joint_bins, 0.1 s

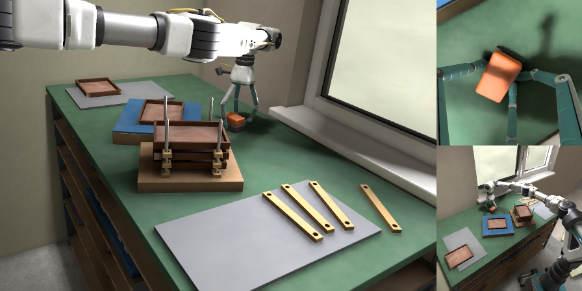R joints 80 65 -79 36 -93 87 -160, 543 -682 810, -6 2 -100, 65 -76 -5, 40, tips 0 -50 199, 9 12 194, -7 12 194. Torso joints 299. Base. Camera -606 -572 1290, 90 -4 -44, -1 -100 8

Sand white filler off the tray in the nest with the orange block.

129 129 128 129 127 129 129 100 128 123 128 139 133 130 117 132 130 128 128 128 128
